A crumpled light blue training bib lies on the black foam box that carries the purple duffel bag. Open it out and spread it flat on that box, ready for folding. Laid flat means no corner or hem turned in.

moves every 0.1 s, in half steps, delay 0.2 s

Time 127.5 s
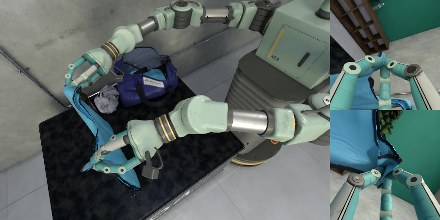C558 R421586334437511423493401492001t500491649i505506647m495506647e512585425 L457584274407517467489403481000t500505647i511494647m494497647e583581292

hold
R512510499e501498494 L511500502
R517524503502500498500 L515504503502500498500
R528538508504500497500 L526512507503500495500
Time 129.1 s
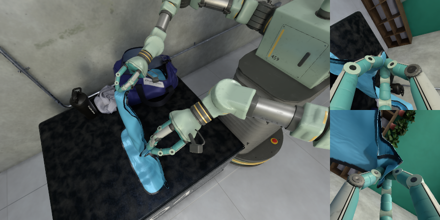C558 R451614350445521419488402482001t500491649i505506647m495506647e516575454 L485608289418544465464411473000t500505647i511494647m494497647e596573278

R605570560507494494500t500515492i489491493m510491493e521552581 L596574558506494470500
R602572558507494494500e522562575 L595578556504492473500
R600576557507494496500e525564572 L593582554505492474500
R595582556507496496500e526568566 L591586552503492477500
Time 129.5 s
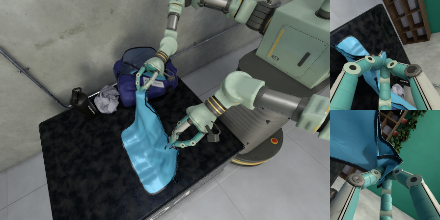C558 R468626360448526418486403478001t500491649i505506647m495506647e519581468 L501621299428559464450419468000t500505647i511494647m494497647e598570278

R593586554507496496500 L586592551504494479500
R591588552507496494500 L584594552502494481500
R591590552507498494500 L584596550500494482500
R589590553509498494500 L584596550500494482500
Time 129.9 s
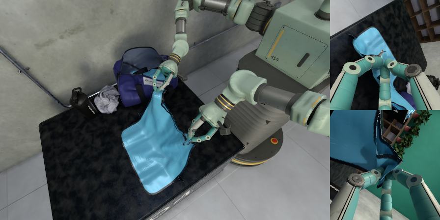C558 R483640370451531418484405474001t500491649i505506647m495506647e524592480 L516636308437568462442427464000t500505647i511494647m494497647e597571279

R588590551509498496500 L582596548498494482500
R584590548509500496500 L580598549497494484500
R579592545511502494500 L575600546493494485500
R574590542512504491500 L568602541489496488500
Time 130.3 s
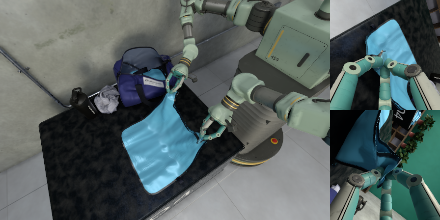C558 R498656378453536420482407469001t500491649i505506647m495506647e529601487 L530652316446574460436433463000t500505647i511494647m494497647e591576283

R570590541512506491500 L563602538485498489500e441554570
R565590537514508491500e505544497 L559602537481500490500e440554584
R562588534514508491500e502544491 L556602535480500490500e440550603
R558586533516510488500e500546492 L554600534478502490500e441556606
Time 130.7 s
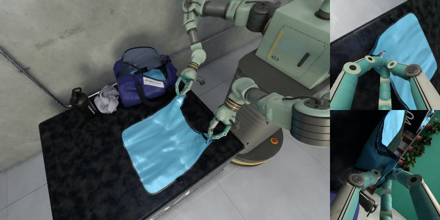C558 R509672385452543423477410464001t500491649i505506647m495506647e531608490 L541670323452575454432435466000t500505647i511494647m494497647e582585292

R553582530516510488500e501548487 L549596529478502492500e451562608
R548574525516512488500 L542586526478504492500e462564600
R541566520514512491500 L535578521476504495500
R534558515514512491500 L530570518476504495500
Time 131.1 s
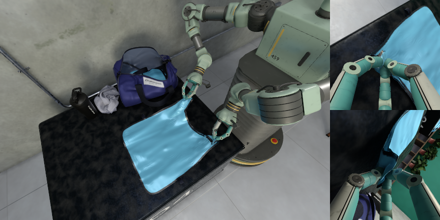C558 R518686391451552430469415458001t500491649i505506647m495506647e531615488 L549686328455571445429435474000t500505647i511494647m494497647e573593309

R527550513512512491500 L526562517476504495500
R518534508511510494500 L519542510
R511518506 L511520506491502498500
hold
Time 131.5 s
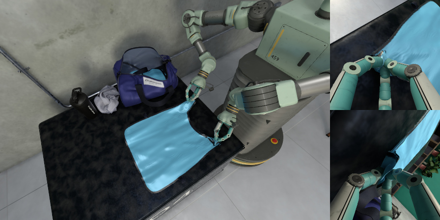C558 R524697394450560438461420454001t500491649i505506647m495506647e531622485 L554698331456564437426434485000t500505647i511493647m494497647e569604324

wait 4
L502498500
R502496500498500500500i490491493 Lm525514480
Rt500508494i496494495m504494495 L507496503502500500500t500489492i483510488m516509487
R502496500t500496497i506501499m494500499 L509496504504500499500t500506497i499501496m498499496
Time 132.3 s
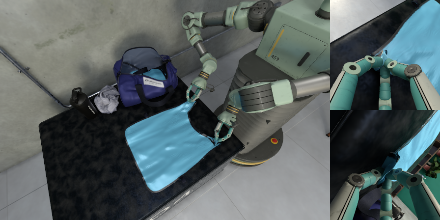C558 R524698395449562440460422453001t500491649i505506647m495506647e530624484 L554700331456563436425435487000t500505647i511493647m494497647e568608327

R502494500500500500500t500487498i514505500m487505500 L514494509504500497500t500519500i510495500m486491499
Rt500487499i515506501m486506501 L517496511505500497500t500520501i512493501m484489501
R504494501t500490500i511505501 L519496514505500497500t500515501i511493502m486491502
R509496502t500496500i504503501m495502501 L522496518505500497500t500505500i505497501m493496501
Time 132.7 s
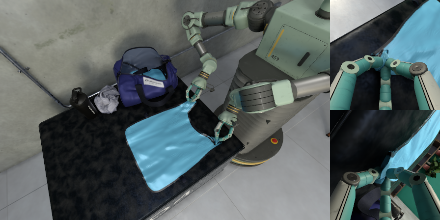C558 R524698395449562440460421453010t500486647i510507645m489507645e531624484 L555700332456564437425435486008t500512645i512493645m491496645e568607327

R519494510501498496500t500499500i501501500m499501500 L529494522507500494500i501499500m498499500
R529494521503496493500 L534492528511500494500t500499500
R535492529504494489500t500501500 L539490531515498493500
R538488533507492486500 L541486528516498490500
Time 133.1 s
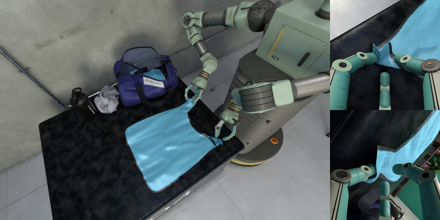C558 R525698395450562440459422453031t500476647i520512647m480511647e531624485 L559699335458567439424438484035t500526647i522487647m478487647e568607327

R529476533512490481500 L541472522522498489500
R521462532517488476500 L541456512528498486500
R506450527523486473500 L533438499530498488500
R494440520524486470500 L524428487530498488500
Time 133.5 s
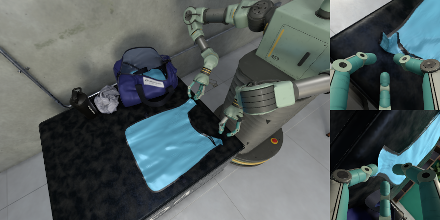C558 R531696400457568440456427448030t500477647i520512646m480512646e534619490 L565698340462575445421443478035t500525647i522487647m478487647e569606324

R484434512525486472500 L517424476528498488500
R479430506523488475500 L514424470528496488500e551436383
R474426503523488475500 L513422467528496486500e562434379
R465416497524488479500 L513416456530496486500e583432368
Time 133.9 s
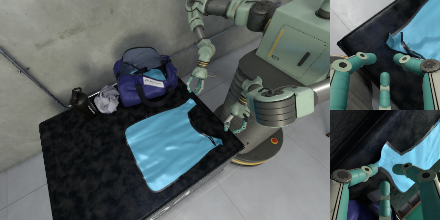C558 R530688405473581448450442436030t500477647i520512646m480512646e536607496 L570687339469585459417454468035t500525647i522487647m478487647e573597308

R455404491526488480500e477450476 L514410448532498485500
R448394486527488482500e471452467 L514404442532498485500
R450394486527488482500e464448454 L514406442532498485500
R467420489 L510430459522498489500
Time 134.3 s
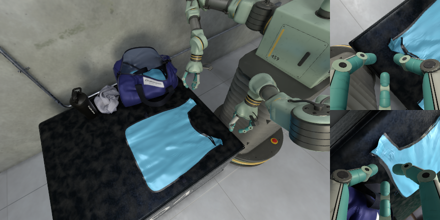C558 R524676405486590458448458426030t500477647i520512646m480512646e535598495 L572674333477593473415467460035t500525647i522487647m478487647e585586287

R484454493511494492500 L506460478513498493500
hold
R500496502502500498500
hold
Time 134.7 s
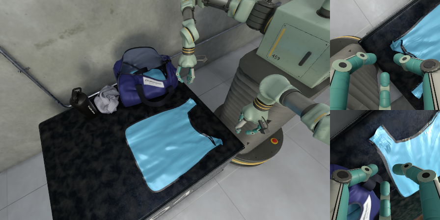C558 R518662403495595469450471419030t500477647i520512646m480512646e531591490 L574663325483598486413479455035t500525647i522487647m478487647e601578272

hold
hold
hold
R504498499 L504500497
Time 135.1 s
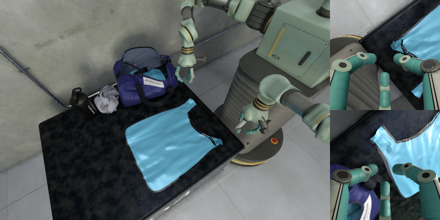C558 R518662404496595469450472418030t500477647i520512646m480512646e531591490 L574662325484598487413480455035t500525647i522487647m478487647e602578271

hold
hold
hold
L493508497509488494500t500504500i504498500m496498500
L485518495516476490500t500513500i511494500m489494500
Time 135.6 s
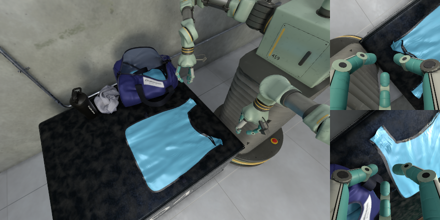C558 R518662404496595469450472418030t500477647i520512646m480512646e531591490 L574662325484598486413480455035t500525647i522487647m478487647e602578271

L478524494524466487500t500517500i515491500m485492500
L478526492525462484500
L478528490525462484500
L478528490525462484500
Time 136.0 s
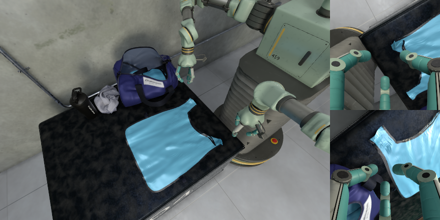C558 R518662404496595469450472418030t500477647i520512646m480512646e531591490 L571665325491599494419489442061t500539647i533481647m467481647e604583269

L478528490525462484500i501500500
L476528493527462484500
L478528492527462484500
L478528492527462484500
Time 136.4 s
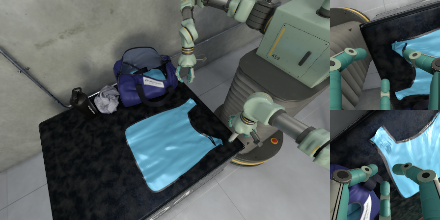C558 R518662404496595469450472418030t500477647i520512646m480512646e531591490 L567670324500600507433506426070t500543647i537478647m463479647e607591265

L478528490525462484500
L478530490525462484500
L478530492525462484500
L478532492525462484500
